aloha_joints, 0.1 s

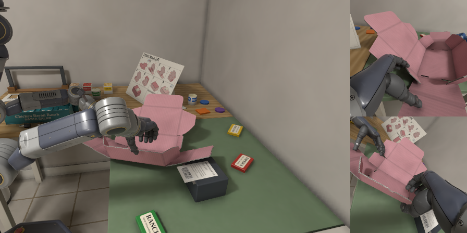R joints -5 36 9 76 41 -90 -63, 563 -68 157, 10 19 -98, 38 90 22, 38, tips 15 20 124, 21 73 125, 4 73 126, -13 74 122, -28 76 109. L joints 32 -12 -7 100 54 -55 -16, 450 182 60, 27 -67 -69, -96 -27 -11, 96, tips 15 11 123, 20 -95 126, 4 -104 125, -12 -106 122, -28 -103 103. Torso joints 621. Base. Camera 579 -648 554, 14 88 -45, 99 -14 4
[0.564, -0.204, -0.120, 1.737, 0.945, -0.961, -0.271, 1.00, 0.015, 0.011, 0.123, 0.020, -0.095, 0.126, 0.004, -0.104, 0.125, -0.012, -0.106, 0.122, -0.028, -0.103, 0.103, -0.079, 0.629, 0.149, 1.324, 0.707, -1.571, -1.094, 0.39, 0.015, 0.020, 0.124, 0.021, 0.073, 0.125, 0.004, 0.073, 0.126, -0.013, 0.074, 0.122, -0.028, 0.076, 0.109, 0.621, 0.000, 0.000, 0.000]

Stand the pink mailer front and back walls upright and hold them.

[0.564, -0.205, -0.119, 1.738, 0.948, -0.961, -0.274, 1.00, 0.015, 0.011, 0.124, 0.019, -0.095, 0.127, 0.005, -0.106, 0.125, -0.012, -0.105, 0.122, -0.028, -0.104, 0.103, -0.089, 0.635, 0.132, 1.232, 0.717, -1.501, -1.193, 0.39, 0.015, 0.021, 0.124, 0.021, 0.073, 0.125, 0.004, 0.074, 0.125, -0.013, 0.073, 0.122, -0.028, 0.075, 0.109, 0.621, 0.000, 0.000, 0.000]
